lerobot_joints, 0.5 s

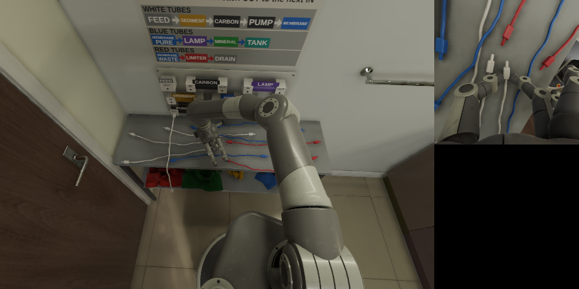R joints -20 88 48 67 128 -78 63, 519 408 806, 4 -23 -97, -75 -65 12, 9, tips 0 -18 175, 30 115 164, 0 14 178, -30 112 168. Torso joints 928. Base. Head 22 60. Camera 2 181 1780, 47 19 -86, 37 -93 0
{"j1.pos": -20.1, "j2.pos": 88.2, "j3.pos": 48.4, "j4.pos": 67.3, "j5.pos": 128.0, "j6.pos": -78.0, "j7.pos": 62.9, "grip.pos": 6, "thumb_x.pos": 0.0, "thumb_y.pos": -18.0, "thumb_z.pos": 175.1, "index_x.pos": 30.3, "index_y.pos": 115.0, "index_z.pos": 164.4, "middle_x.pos": 0.0, "middle_y.pos": 14.3, "middle_z.pos": 177.6, "ring_x.pos": -30.3, "ring_y.pos": 111.8, "ring_z.pos": 167.5, "t1.pos": 927.8, "forward.pos": 0.0, "left.pos": 0.0, "turn_left.pos": 0.0, "pan.pos": 21.9, "tilt.pos": 59.8}

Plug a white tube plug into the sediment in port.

{"j1.pos": -33.6, "j2.pos": 90.3, "j3.pos": 40.9, "j4.pos": 59.4, "j5.pos": 128.7, "j6.pos": -91.2, "j7.pos": 67.1, "grip.pos": 0, "thumb_x.pos": 0.0, "thumb_y.pos": -12.1, "thumb_z.pos": 173.8, "index_x.pos": 30.3, "index_y.pos": 99.7, "index_z.pos": 174.2, "middle_x.pos": 0.0, "middle_y.pos": 3.4, "middle_z.pos": 173.6, "ring_x.pos": -30.3, "ring_y.pos": 106.4, "ring_z.pos": 171.6, "t1.pos": 927.6, "forward.pos": 0.1, "left.pos": 0.0, "turn_left.pos": 0.0, "pan.pos": 21.9, "tilt.pos": 59.8}
